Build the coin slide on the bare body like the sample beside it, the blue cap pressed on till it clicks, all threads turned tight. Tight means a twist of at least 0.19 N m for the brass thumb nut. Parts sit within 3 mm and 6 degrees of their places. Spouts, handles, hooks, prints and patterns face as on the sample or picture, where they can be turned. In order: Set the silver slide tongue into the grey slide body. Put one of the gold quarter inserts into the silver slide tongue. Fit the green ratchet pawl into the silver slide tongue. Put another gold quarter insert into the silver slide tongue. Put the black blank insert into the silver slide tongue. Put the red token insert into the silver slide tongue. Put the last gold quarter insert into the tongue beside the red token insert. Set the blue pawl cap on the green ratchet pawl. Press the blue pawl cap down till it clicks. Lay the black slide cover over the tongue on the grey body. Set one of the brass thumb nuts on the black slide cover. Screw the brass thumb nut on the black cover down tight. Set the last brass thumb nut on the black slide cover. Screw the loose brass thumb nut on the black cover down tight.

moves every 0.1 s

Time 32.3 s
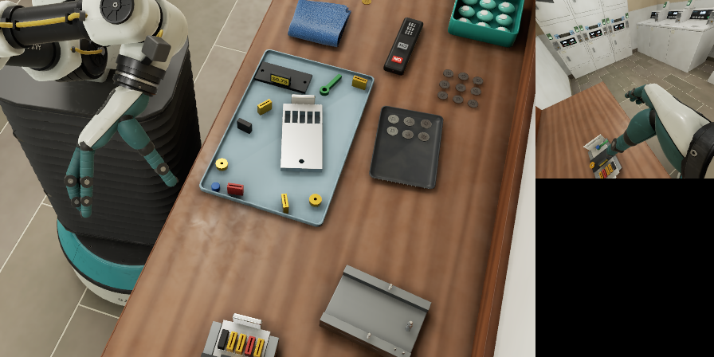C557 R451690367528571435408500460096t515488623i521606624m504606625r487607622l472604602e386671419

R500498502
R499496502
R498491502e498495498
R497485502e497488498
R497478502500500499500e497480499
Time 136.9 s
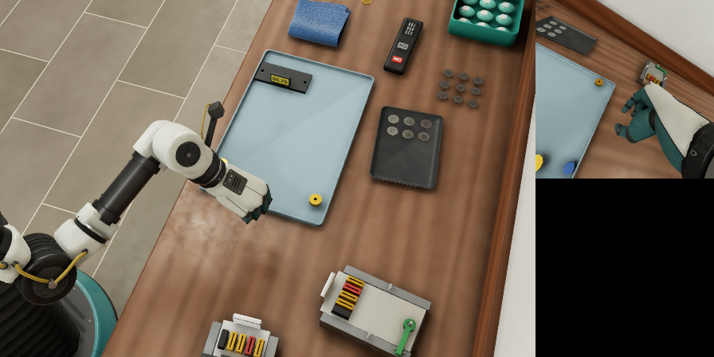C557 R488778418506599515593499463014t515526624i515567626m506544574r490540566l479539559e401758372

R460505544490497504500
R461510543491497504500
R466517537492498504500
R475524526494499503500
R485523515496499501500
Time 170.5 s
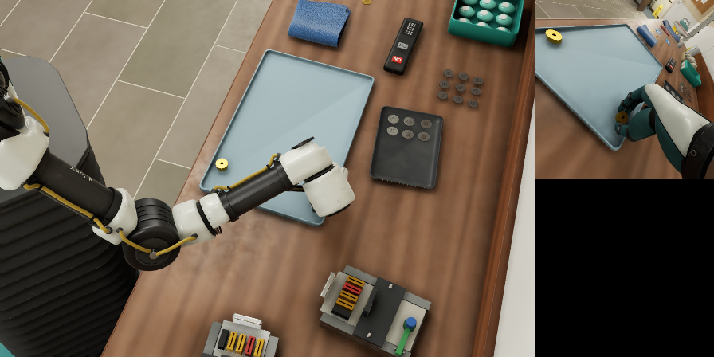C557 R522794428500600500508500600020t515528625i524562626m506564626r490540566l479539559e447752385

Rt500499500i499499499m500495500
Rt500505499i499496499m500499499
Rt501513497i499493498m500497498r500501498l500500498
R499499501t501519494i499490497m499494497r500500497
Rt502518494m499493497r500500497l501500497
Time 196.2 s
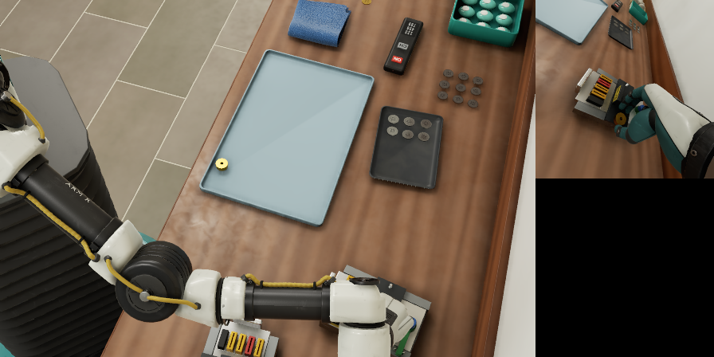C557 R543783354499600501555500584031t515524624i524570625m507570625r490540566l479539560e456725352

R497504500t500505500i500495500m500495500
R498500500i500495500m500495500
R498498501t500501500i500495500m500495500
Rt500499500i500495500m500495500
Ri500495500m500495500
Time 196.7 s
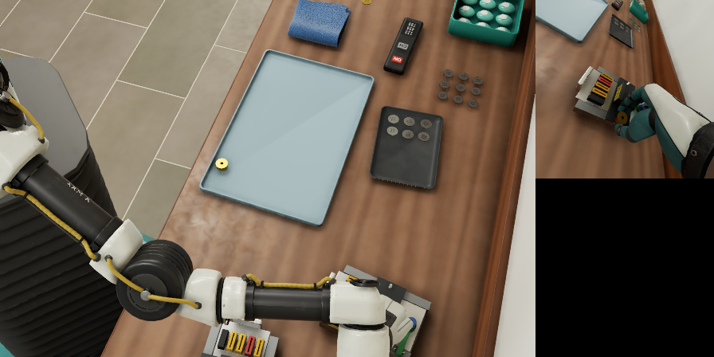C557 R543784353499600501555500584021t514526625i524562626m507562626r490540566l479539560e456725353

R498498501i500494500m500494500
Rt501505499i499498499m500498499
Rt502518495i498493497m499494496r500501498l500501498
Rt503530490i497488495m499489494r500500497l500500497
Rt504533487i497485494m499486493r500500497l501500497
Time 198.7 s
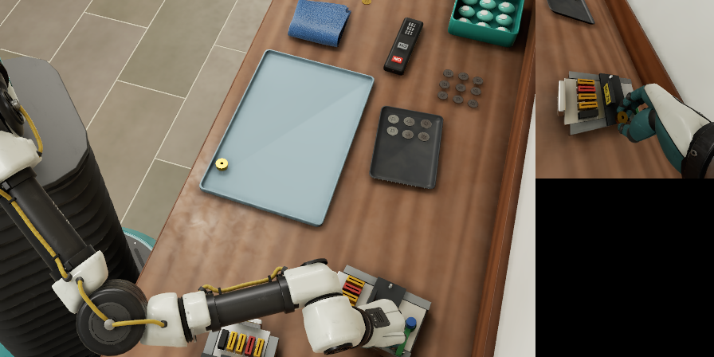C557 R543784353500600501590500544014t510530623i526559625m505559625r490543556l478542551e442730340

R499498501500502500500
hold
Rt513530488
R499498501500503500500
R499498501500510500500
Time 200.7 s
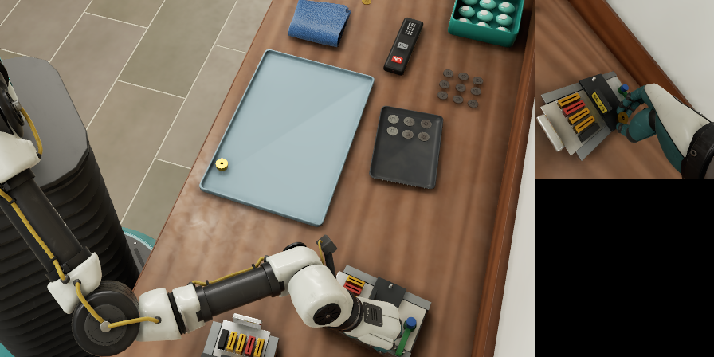C557 R543784354500600501600500497014t513530624i526557625m505560625r490543556l478542551e438735342

R501497498499512500500t512531487
hold
R500497498500502500500
hold
hold
Rt514532486m500484492
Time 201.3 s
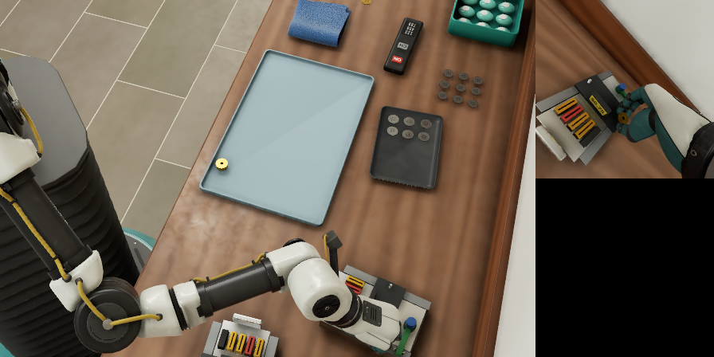C557 R543784354500600501599500490014t512530624i526557624m505560625r490543556l478542551e438737344

R500497497499505500500
R501498496499512500500
R501497497499514500500i494483492
hold
hold
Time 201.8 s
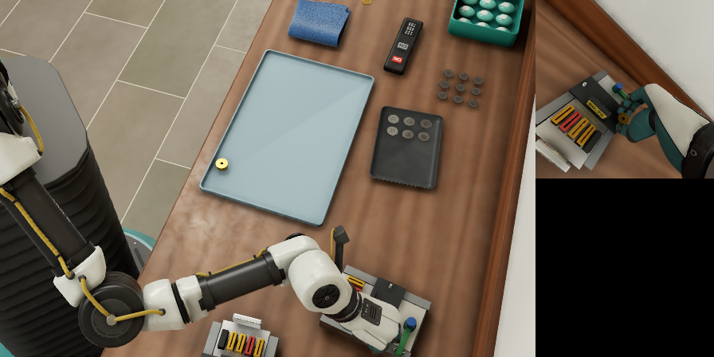C557 R543784354500600501597500477015t513528624i523558625m505559625r490543556l478542551e439739347

Ri497484494m500486493
hold
R499498500500500500500
hold
hold
hold
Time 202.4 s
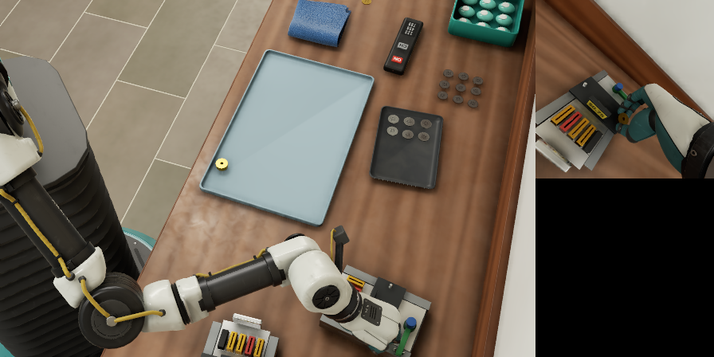C557 R543784354501600501597500478015t514528624i523558625m504559625r490543556l478542551e439739347

R499498501500500500500
hold
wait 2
Rt511532487i497485493
R500498499t506516496i499493497m501493497
R500498497499503500500t500499500i501500500m500500501
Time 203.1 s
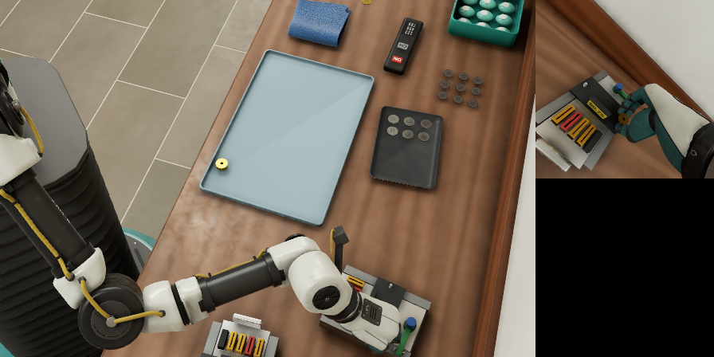C557 R543784354500600502598500478016t514528624i523558625m504559625r490543556l478542551e439739346

R500498496t500498500i500502500m500502500
Rt500497499i500505500m499505499
Rt501494500i500510500m500509500r500498502l500499502
Rt501496500i500511500m501508500r500499504
Rt501498500i500507500r500497505l501498506
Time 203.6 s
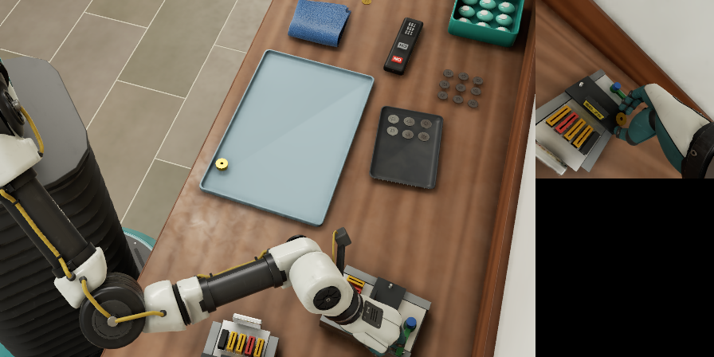C557 R544784352500600501597500476033t515521624i524570625m505568625r490541559l478541553e439739347

Rt501502500i500502500m502502500r500499506l501499503
Rr500500504l501498503
R499498501t500502500r500501503l501499503
Rr500500502
R499497501r500500502l500500502
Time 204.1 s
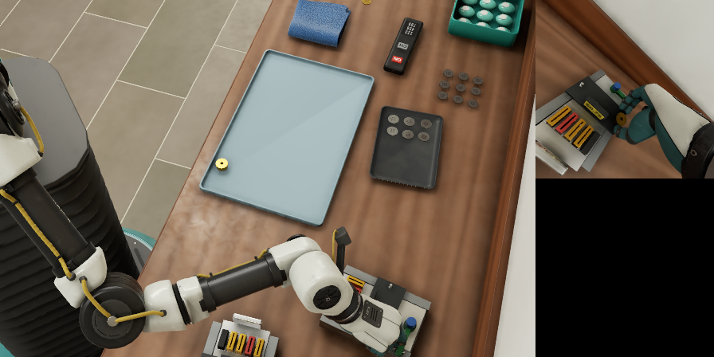C557 R544784353500600501597500476032t515523624i524570625m506570625r490541565l479539558e439739347

R499491501
R499482500r500500501l500500501
R499474500
R498471501
R499476501
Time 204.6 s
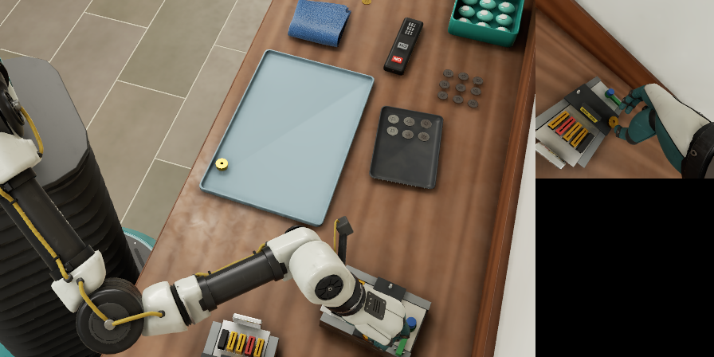C557 R544774353501600500597499476032t515523624i524570625m506570625r490541566l479539559e440735343

hold
R499496501
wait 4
R499498499
hold
R498499499
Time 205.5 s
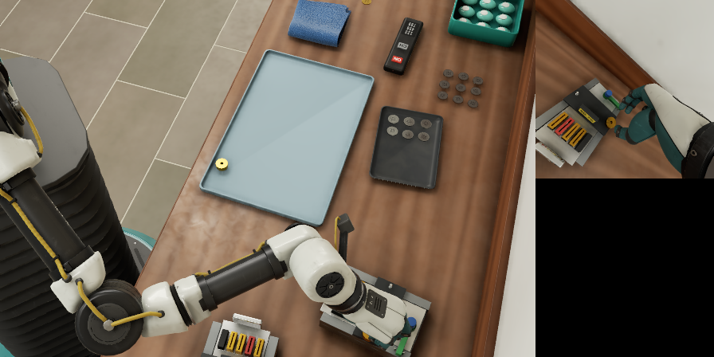C557 R544773352501600501597500476032t515523624i524570625m506570625r490541566l479539559e440733342

hold
hold
hold
B501501501
B504510511
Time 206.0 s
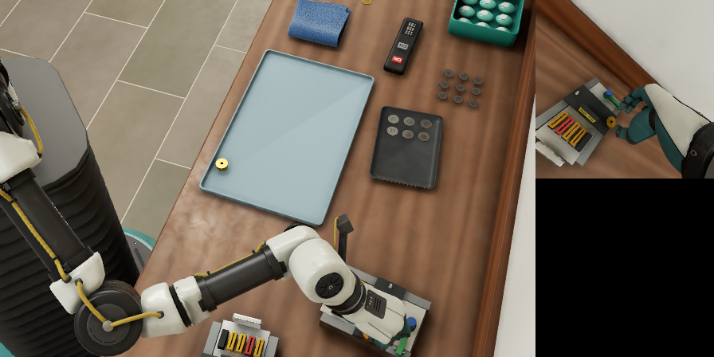C557 R544773353501600501597500476032t515523624i524570625m506570625r490541566l479539559e440733342

B508525525
B511535535
B512535535
B509525525
hold
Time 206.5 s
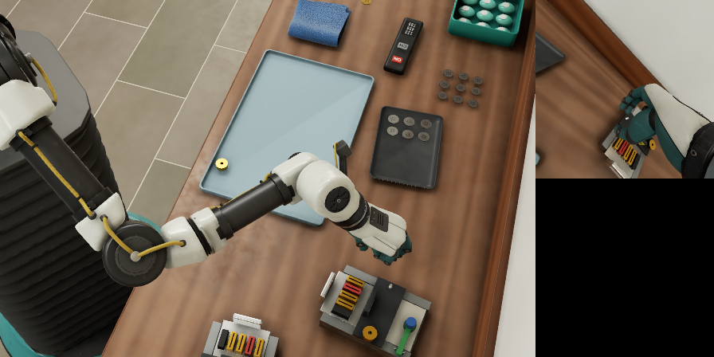C557 R548772390501600499599499487032t515523624i524570625m506570625r490541566l479539559e446733365

hold
hold
hold
hold
hold
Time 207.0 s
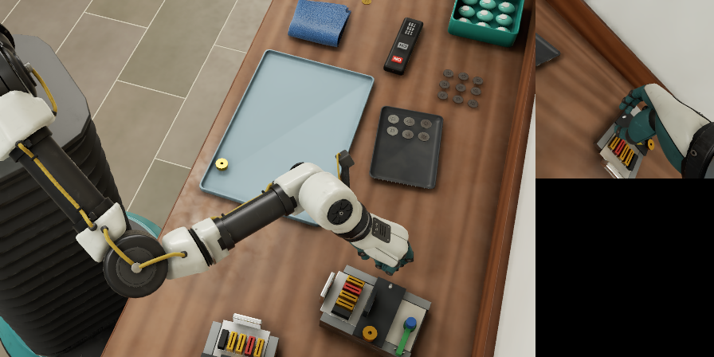C557 R548773386500600501599500486032t515523624i524570625m506570625r490541566l479539559e446733364

R499496505499500500500
hold
hold
R499500498
R498498501m500501500
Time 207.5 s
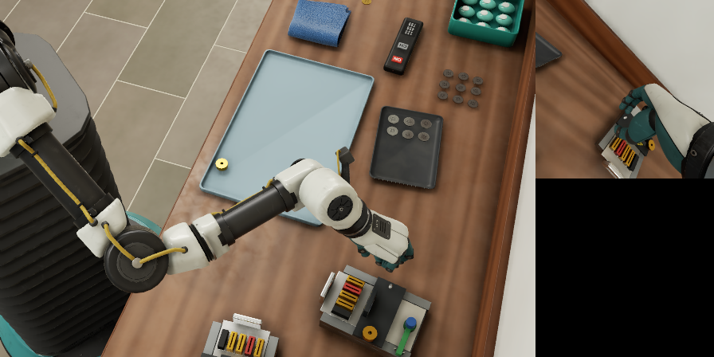C557 R548773386500600500599500486032t515523624i524570625m506570625r490541566l479539559e446733365

R493496510500496500500
R487495522500491500500
R479497532500486500500
R474500537500483500500
R471501539500481500500
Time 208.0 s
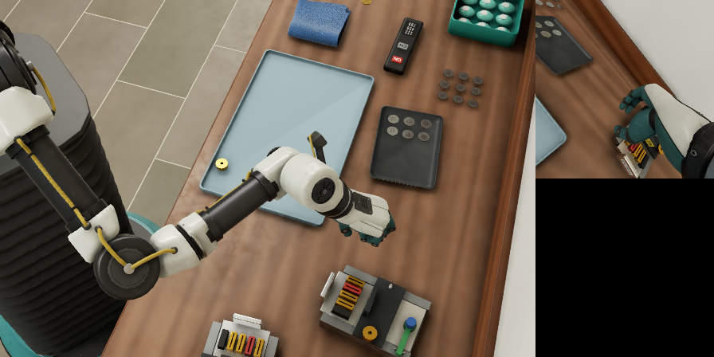C557 R539773400500600500600500507032t515523624i524570625m506570625r490541566l479539559e443733362

R469501539500480500500
R468501538500480500500
R467502537500481500500
R466502536501481501500
R464502535501481501500
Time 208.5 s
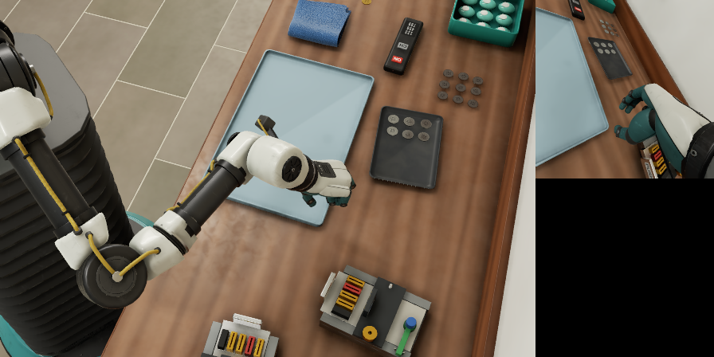C557 R522774418500600500591500541032t515523624i524570625m506570625r490541566l479539559e438734358

R463502534500481501500
R462502533500481500500
R461502532500481500500
R460502530500481500500
R460502529500481501500
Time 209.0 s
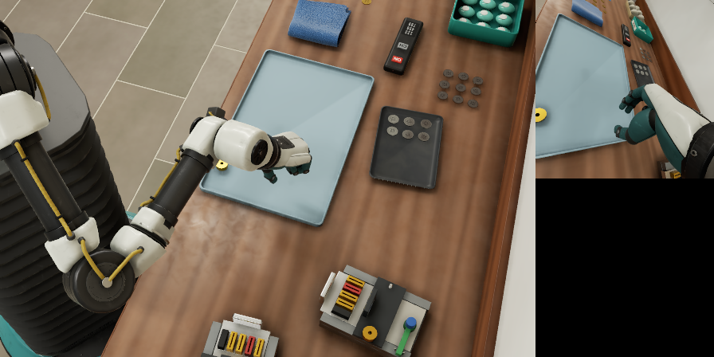C557 R503776434501600500573500569032t515523624i524570625m506570625r490541566l479539559e431740359

R459502527500481501500
R459504525500481501500
R458505524500481500500
R459509523501481500500
R459514521500481500500
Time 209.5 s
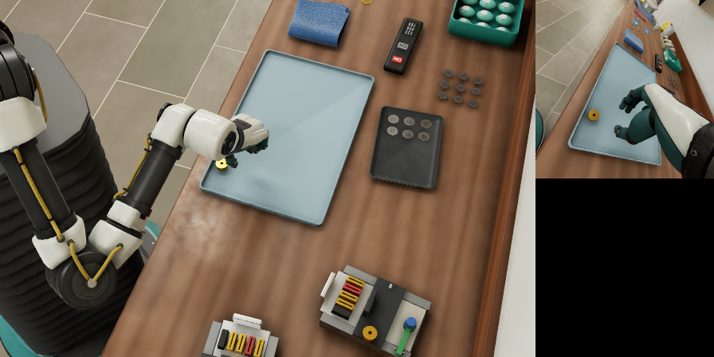C557 R481779446501600500545499589032t515523624i524570625m506570625r490541566l479539559e421752367

R467521516500485501500
R477525511500490501500
R488519506500495500500
R495508502500498500500
hold
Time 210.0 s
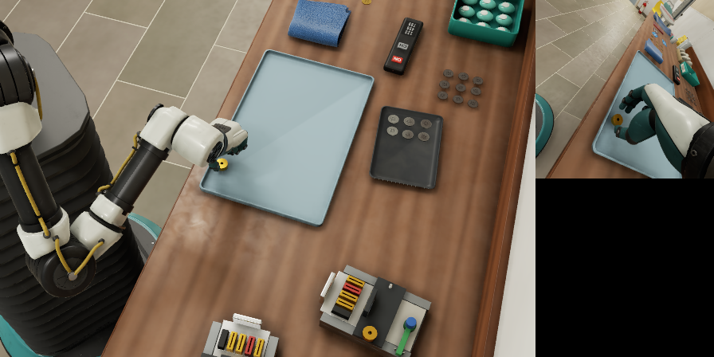C557 R473788449500600500533500594032t515523624i524570625m506570625r490541566l479539559e409761376

hold
hold
R500499502
hold
R501504502
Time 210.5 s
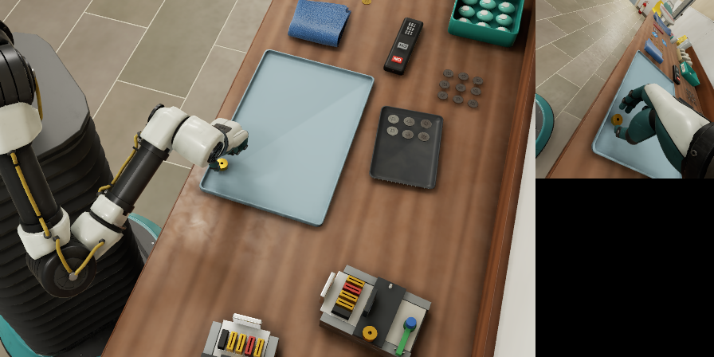C557 R473788449500600500533500594032t515523624i524570625m506570625r490541566l479539559e409761376

R501509503t500503500i500497500m500497500
R501513503t500505500i500496500m500495500
R500513502i500495500
R500508501t500504500i500495500m500495500
R499503501499500500500t500498500i500495500m500495500
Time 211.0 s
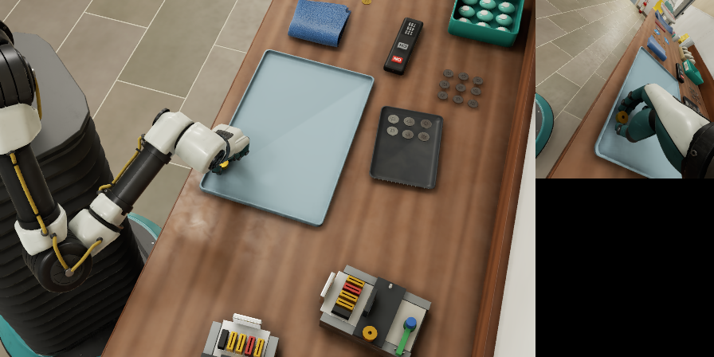C557 R473794450500600500534500594022t515528624i524564625m506565625r490541566l479539559e406763379

R500499501i500495500m500495500
Rt500503500i500499500m500500499
Rt501511498i499498499m500498499r500500498l500500499
Rt501518496i499495498m500496498r500500497l501500497
R499499501t501516495i499492497m500493497
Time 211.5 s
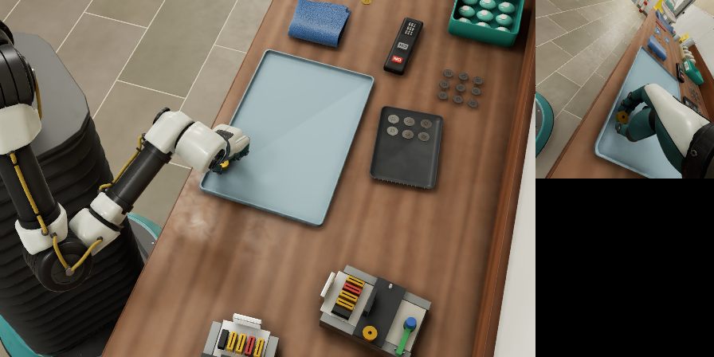C557 R473794450500600500534500594018t515530624i524563625m506563625r490541564l479539558e406763380

Rt501516495i499490497m499491496r500500497l501501497
Rm499490496r500500497l501501497
hold
Rm500492497r500500497l500500498
R501499502
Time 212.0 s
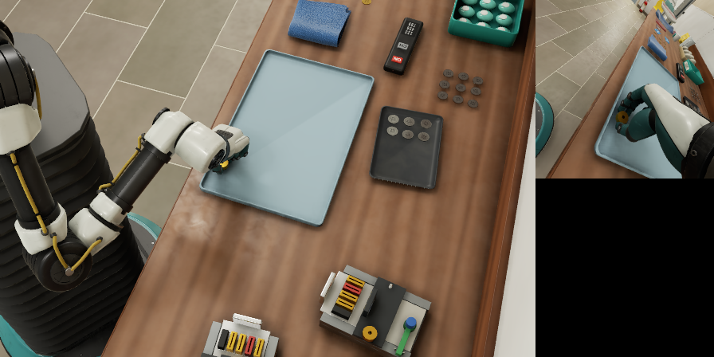C557 R473794450500600500534500594017t515530624i524562625m506562624r490540560l479540554e406763380

R501499503r500501497l500500498
hold
Rt501514496i498492498m500493498l500501498
Rt501510497i498494498m500495498r499501498
hold
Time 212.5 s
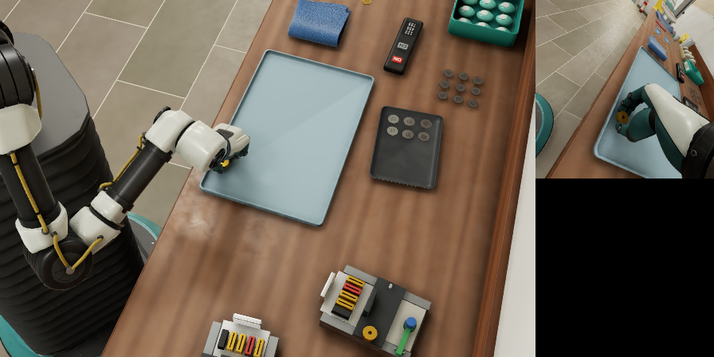C557 R474794450500600500534500594018t515529624i524562625m506562625r490542557l479541551e406763381

R502494499500501500500m500495498l500501499
R508482496500503500500t501512497r500501499
R517474490500507500500
R530475481500511500500
R539482474500515500500
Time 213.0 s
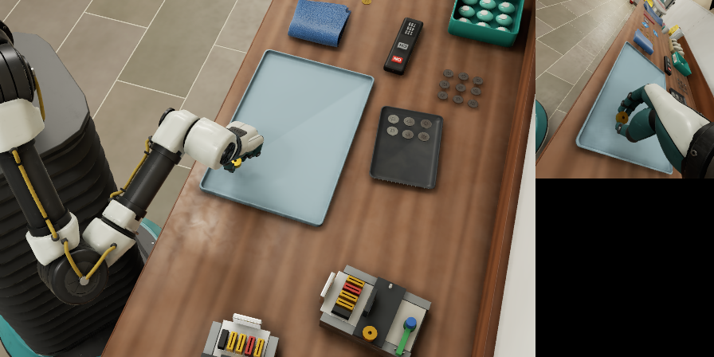C557 R483785444500600500544500590018t515529624i524562625m506562625r490543556l478542550e416756370

R542488471500516500500
R543492470500517500500
R542494469500517500500
R542496468500517499500
R542496467500517499500
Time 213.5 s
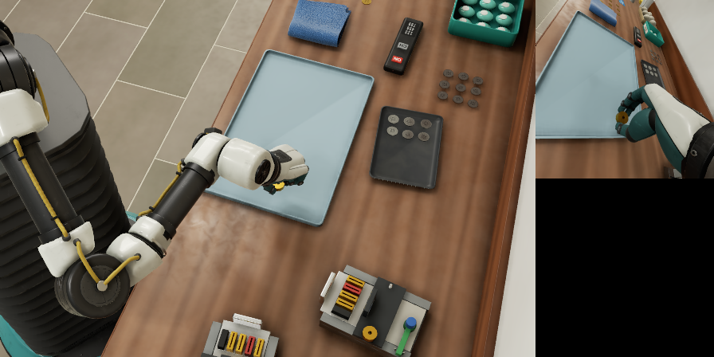C557 R505782428499600500569500573018t515529624i524562625m506562625r490543556l478542550e431735355

R541496466500517499500t502514496i499493498m500494498
R540496466500516499500t502515496i499492498
R539496465500516499500t502516496m500493498
R539496464499516500500t502516495i498491497m500493497
R538496463499516500500m500492497
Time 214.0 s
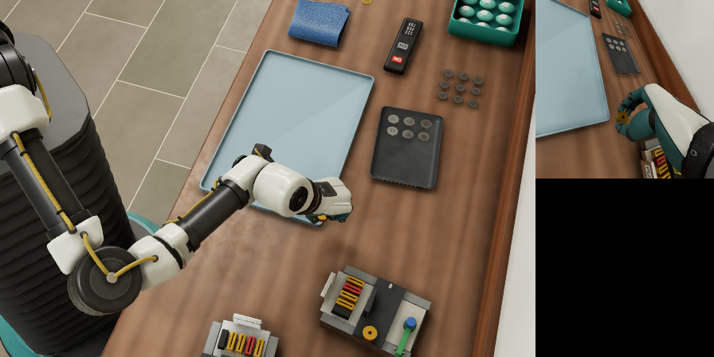C557 R526781410499600500587500550017t515530624i524562625m506562625r490543556l478542550e437727353

R537496463500516500500
R536496462500516499500
R535497461499516499500
R534497461499516499500
R532496460499516500500
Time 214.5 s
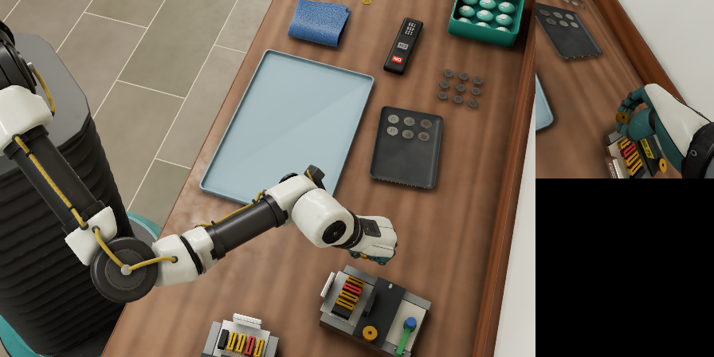C557 R545780389500600501597500523017t515530624i523562625m506562625r490543556l478542550e443729359

R530497462499515500500
R525498466499514499500
R518500477500510499500
R508499488
R501499498499501500500
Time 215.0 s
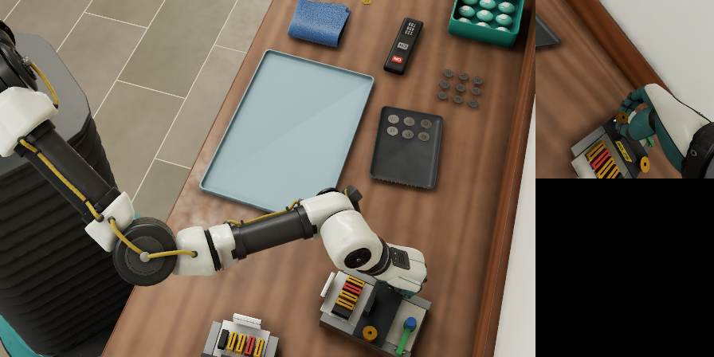C557 R555780376500600501600500506017t515530624i523562625m506562625r490543556l478542550e450732368

hold
hold
hold
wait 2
R497497500
hold
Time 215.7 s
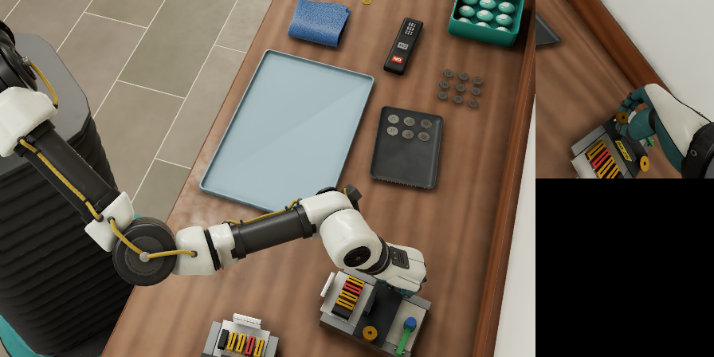C557 R555780376500600500600500506017t515530624i523562625m506562625r490543556l478542550e450732368

hold
hold
R499499501
R498501502
R498502502500500499500
R498503501
